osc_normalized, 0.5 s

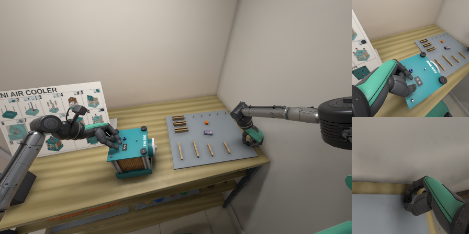R 430 -498 24, 0 0 -100, -55 -83 0, 21, tips 15 26 125, 24 62 125, 6 62 125, -10 40 66, -21 39 60. L 460 122 167, -36 -53 -77, -93 26 25, 6, tips 15 -32 125, 16 -61 125, 6 -44 74, -10 -40 66, -22 -39 59. Base. Head -14 41. Camera 89 -20 611, 72 -18 -67, -23 -97 0

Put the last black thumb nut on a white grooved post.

[-0.001, 0.000, 0.074, 0.000, 0.000, 0.000, 0.92, 0.012, 0.094, -0.033, -0.010, -0.040, -0.017, 0.000, -0.037, -0.019, 0.001, 0.000, -0.036, 0.005, 0.001, -0.032, 0.000, 0.000, 0.000, 0.000, 0.000, 0.000, 0.54, 0.000, 0.000, 0.000, 0.007, 0.004, -0.001, 0.000, 0.000, 0.000, 0.000, 0.000, 0.000, 0.000, 0.000, 0.000, 0.000, 0.000, 0.000, 0.000, 0.000]
